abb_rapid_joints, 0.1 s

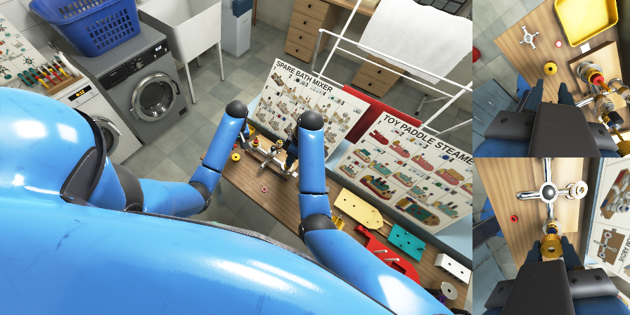R joints -22 23 89 0 -112 -58, 529 -38 165, 0 0 -100, 98 -19 0, 40. L joints -2 13 96 0 -110 35, 511 201 130, 0 0 -100, 55 -83 0, 32. Torso joints 811. Base. Camera 90 25 868, 44 18 -88, 39 -92 0
T_ROB_R: MoveAbsJ [-21.7,22.8,88.8,-0.2,-111.9,-57.5], vmax, fine, tool0;
T_ROB_R: g_MoveTo 40.4;
T_ROB_L: MoveAbsJ [-2.0,13.4,96.4,-0.1,-109.9,35.4], vmax, fine, tool0;
T_ROB_L: g_MoveTo 32.3;
Set_torso [811.4];
Set_base [0.0,0.0,0.0];

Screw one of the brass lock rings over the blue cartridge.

T_ROB_R: MoveAbsJ [-21.3,22.7,87.9,0.0,-110.8,-57.8], vmax, fine, tool0;
T_ROB_R: g_MoveTo 29.2;
T_ROB_L: MoveAbsJ [-2.0,13.3,96.5,-0.1,-109.9,35.4], vmax, fine, tool0;
Set_base [-0.1,0.0,0.0];
